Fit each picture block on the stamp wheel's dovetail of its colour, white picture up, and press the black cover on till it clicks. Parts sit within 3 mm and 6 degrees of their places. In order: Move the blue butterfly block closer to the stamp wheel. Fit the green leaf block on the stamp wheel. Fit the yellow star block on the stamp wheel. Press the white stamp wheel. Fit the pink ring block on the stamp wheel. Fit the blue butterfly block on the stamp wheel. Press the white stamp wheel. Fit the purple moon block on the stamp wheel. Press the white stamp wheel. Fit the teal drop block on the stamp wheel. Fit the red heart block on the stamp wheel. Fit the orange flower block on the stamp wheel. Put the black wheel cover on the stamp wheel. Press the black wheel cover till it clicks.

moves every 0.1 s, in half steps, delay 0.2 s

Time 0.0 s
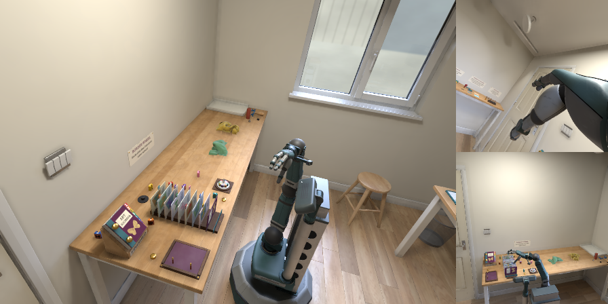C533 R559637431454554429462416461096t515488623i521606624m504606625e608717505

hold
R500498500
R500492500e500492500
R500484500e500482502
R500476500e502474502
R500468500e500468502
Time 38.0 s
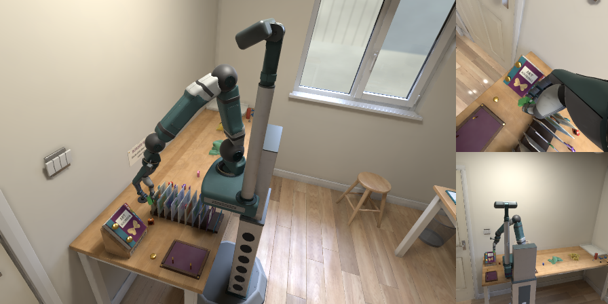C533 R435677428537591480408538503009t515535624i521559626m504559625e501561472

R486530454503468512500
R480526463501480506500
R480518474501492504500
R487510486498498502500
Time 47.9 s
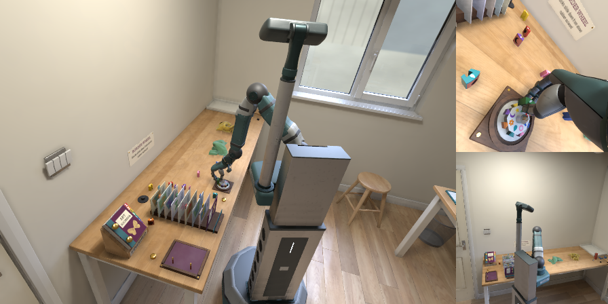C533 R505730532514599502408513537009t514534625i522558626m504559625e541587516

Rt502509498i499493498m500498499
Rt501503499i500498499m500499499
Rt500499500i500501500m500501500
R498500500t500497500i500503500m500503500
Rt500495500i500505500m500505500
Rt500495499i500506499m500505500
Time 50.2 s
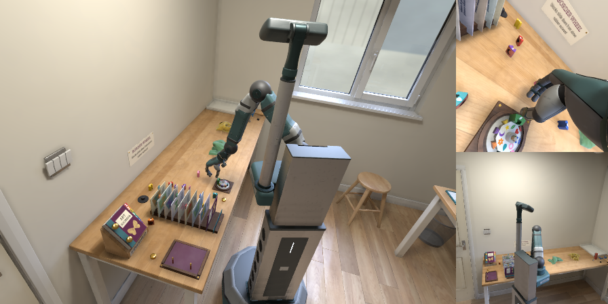C533 R489722532510599497409510540032t515523624i521570625m504570625e541585511

R375496488490508512500
R375496482490508512500
R378498475490508510500
R380498473490508510500
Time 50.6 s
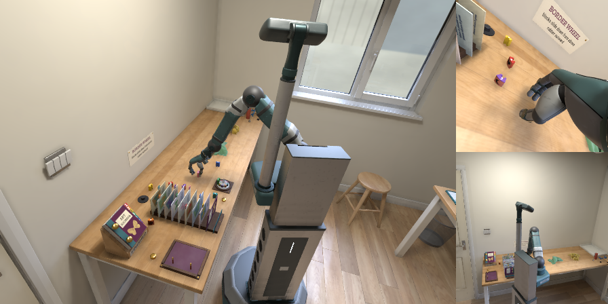C533 R465721530504599491411507544033t515523624i521571625m504571625e533593509

R381500469490508512500
R386502465490508510500
R396504465490508510500
R409504467492506510500
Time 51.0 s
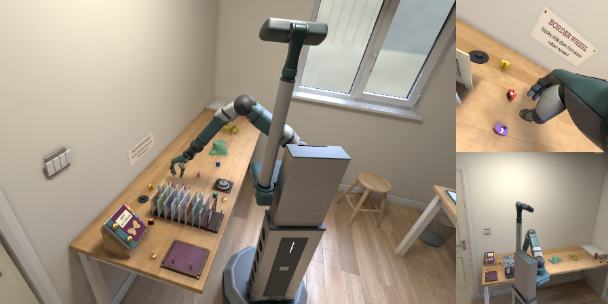C533 R439721524496598483413505549033t515523624i521571625m504571625e524604505

R424504469493504508500
R439506474493504506500
R455508479495504505500
R468508486497502505500
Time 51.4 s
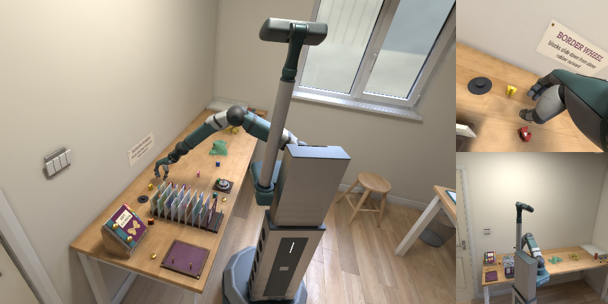C533 R419722516490597476415505553033t515523624i521571625m504571625e518616502

R484504493
hold
hold
hold
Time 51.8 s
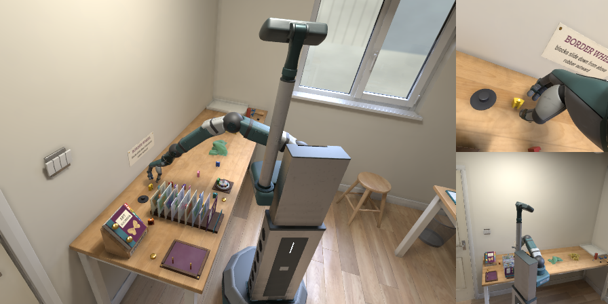C533 R414723514488596475416504553033t515523624i521571625m504571625e516620501

R488508492500498502500
R474516485503496505500
R477526487503494505500
R486532491
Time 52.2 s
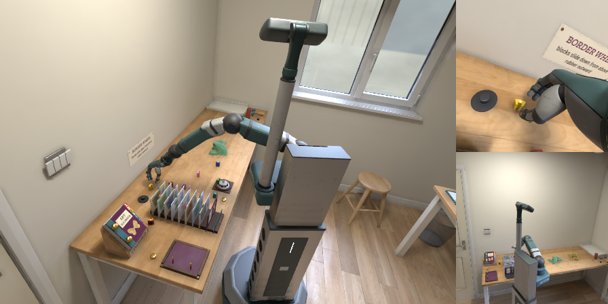C533 R412725512487596475415502552033t515523624i521571625m504571625e515623501

R493532495
R498528498
R500516500
hold
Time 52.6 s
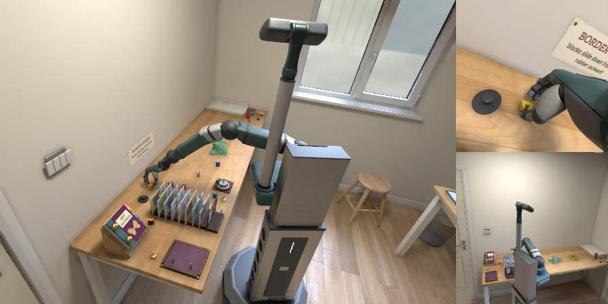C533 R409732511486596476414501551033t515523624i521571625m504571625e514630500

hold
Rt500505500i500495500m500495500
hold
Rt500505500i500495500m500495500
Rt500504500i500495500m500495500
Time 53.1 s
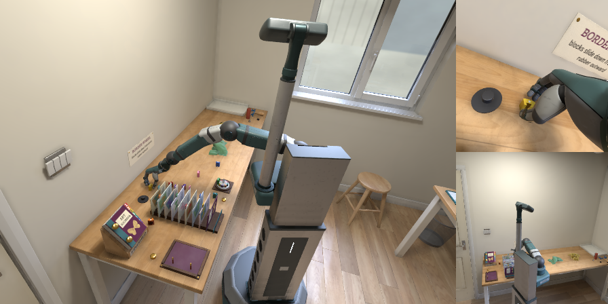C533 R409732511486596476414500551026t515526624i521567626m504567625e513630500

Rt500504500i500495500m500495500
Rt500504500i500494500m500495500
Rt500504500i500494500m500495500
Rt500504500i500494500m500495500
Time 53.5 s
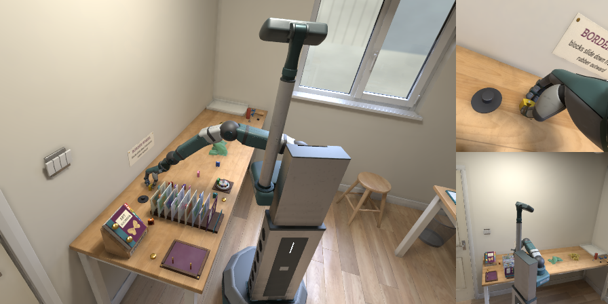C533 R409732511486596476414500551017t516530624i521562626m504562625e513630500

Rt499499500m500495500
Rt499501500i500498500m500499500
Rt500506498i500496498m500499499
Rt501511497i500495498
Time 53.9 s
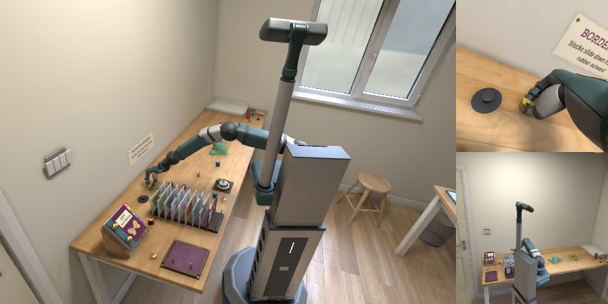C533 R409732511486596476414500551012t515530625i521557626m504557626e513630500

Rt501513496i500493497m500497498
hold
Rt501511497i499492497
hold
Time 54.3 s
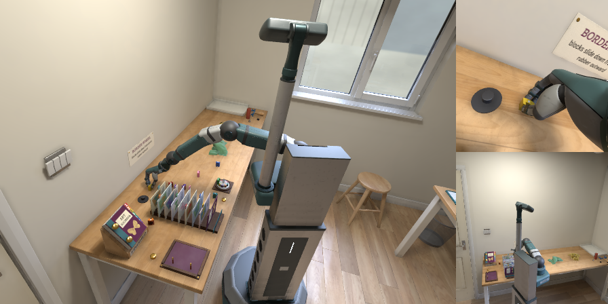C533 R409732511486596476414500551009t515533624i522557626m504558625e513630500

hold
R500484500
R502466500
R512450497
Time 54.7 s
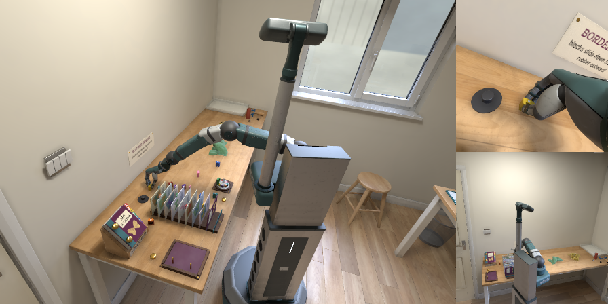C533 R409732511486596476414500551009t515533624i521557625m504557625e514629500

R525436493
R538420486500498500500
R549408481
R558400477500498500500
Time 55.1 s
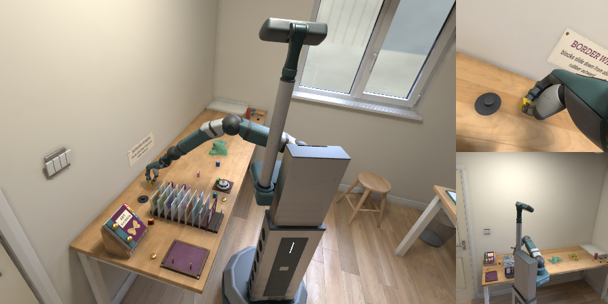C533 R413720510486596476414500551009t515533624i521557625m504557625e518614499

R566396475
R570396475500496498500
R572400472
R570414473
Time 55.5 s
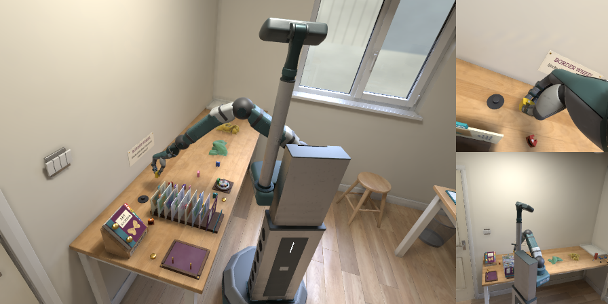C533 R428695505485596476413499549009t515533624i521557625m504557625e531591496

R566430475500498498500
R561462479500496498500
R552494483
R530518489
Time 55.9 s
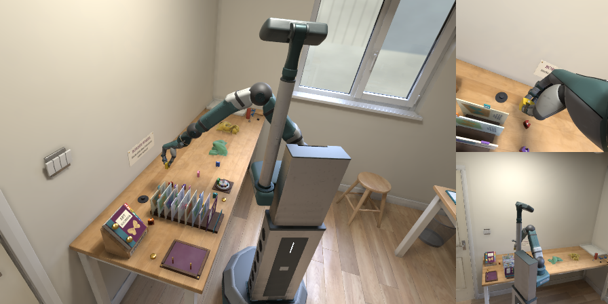C533 R441681501485596475412499548009t515533624i521557625m504557625e545577493

R511526496
R503520497
hold
hold
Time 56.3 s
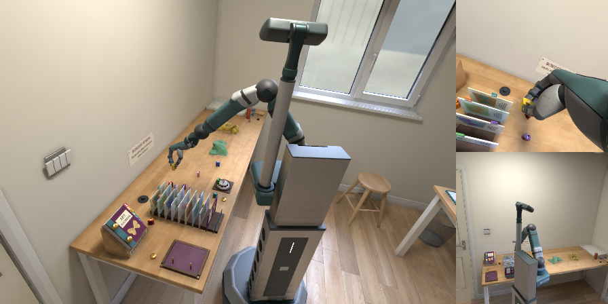C533 R446684499486596475412500547009t515533624i521557625m504557625e546576492

hold
hold
B505500498
B514500494
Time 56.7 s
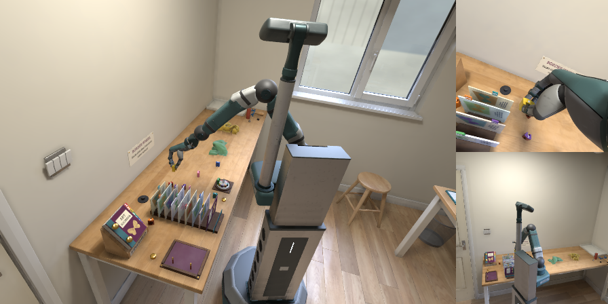C533 R447685499487596475412500547009t515533624i521557625m504557625e546576492

B525500490
B534500486
B543499483
B550499480
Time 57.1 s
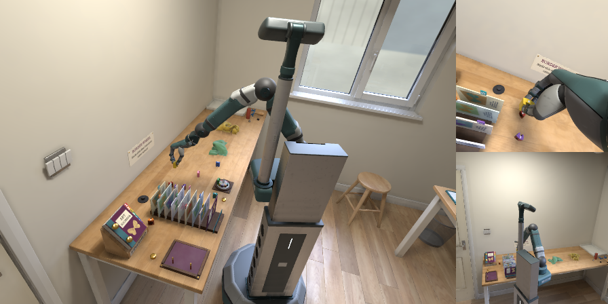C533 R447685512486596476413500549009t515533624i521557625m504557625e546576503

B557499479
R501500504 B562499477
B565498474
B567498473
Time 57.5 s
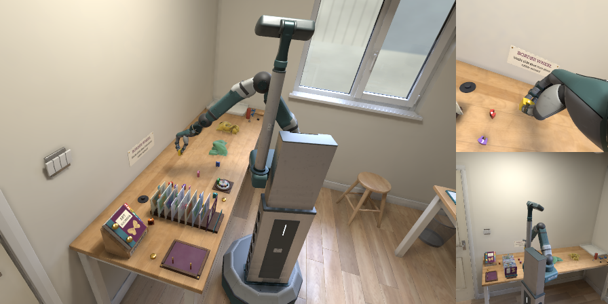C533 R450685551484596477417500556009t515533624i521557625m504557625e547576531

B568498474
B568498475
B565498475
Rt502511497 B561499477
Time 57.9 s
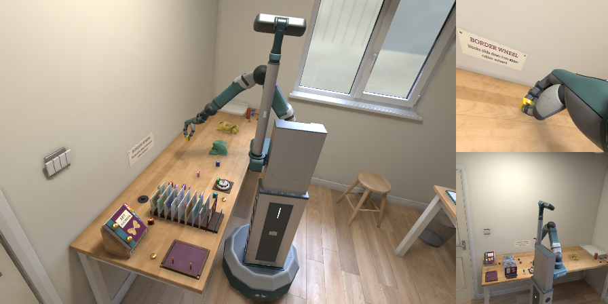C533 R455685588482596478421500562009t515533624i521557625m504557625e552576564

B555499480
B548499481
B540499483
R499498496 B532499488
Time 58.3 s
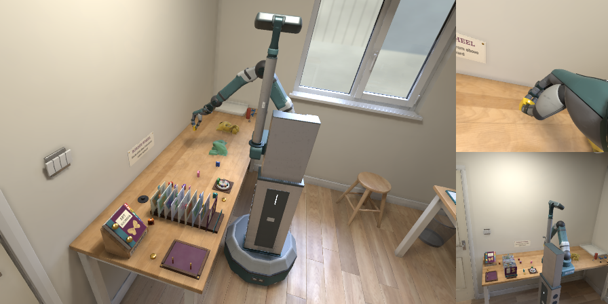C533 R463685625481596479426500567009t516533624i521557625m504557625e557576592

B523500492
B513500496
B504500500
B501500506
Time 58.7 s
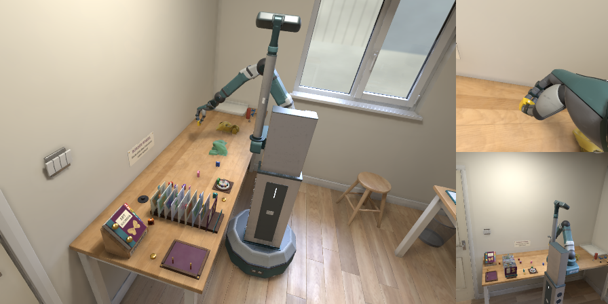C533 R466685636480596479427500569009t516533624i521557625m504557625e560576603

R502500500 B503500516
B506500526
R500500502 B509500535
B511500544
